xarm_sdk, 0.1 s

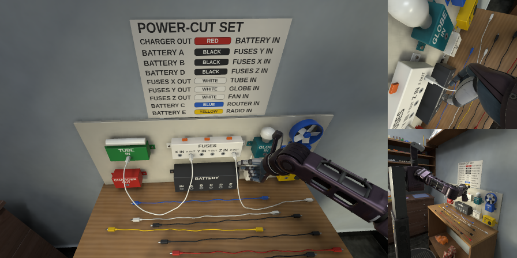R 521 -239 1036, 55 72 -43, 8 -56 -83, 12, tips 13 21 105, 13 57 106, 6 36 61, -8 34 53, -18 33 48. Base. Head -8 38. Camera 137 -16 1518, 78 -11 -61, -14 -99 0
arm.set_servo_cartesian([521.0, -239.3, 1035.7, -117.4, -21.2, -26.6])
arm.set_gripper_position(131)
arm.move_thumb(13.3, 21.5, 104.5)
arm.move_index(13.1, 57.0, 105.7)
arm.move_middle(5.5, 36.1, 60.5)
arm.move_ring(-8.0, 33.8, 53.1)
arm.move_little(-17.9, 33.2, 47.9)
base.move(0.0, 0.0, 0.0)
head.move(-7.8, 37.6)

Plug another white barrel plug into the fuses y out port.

arm.set_servo_cartesian([470.1, -213.9, 1039.0, -121.4, -27.2, -15.9])
arm.set_gripper_position(122)
arm.move_thumb(13.1, 21.8, 104.5)
arm.move_index(13.0, 56.4, 105.7)
arm.move_middle(5.5, 36.1, 62.5)
arm.move_ring(-8.1, 33.6, 55.1)
arm.move_little(-18.0, 32.7, 49.6)
base.move(0.2, -0.2, 0.0)
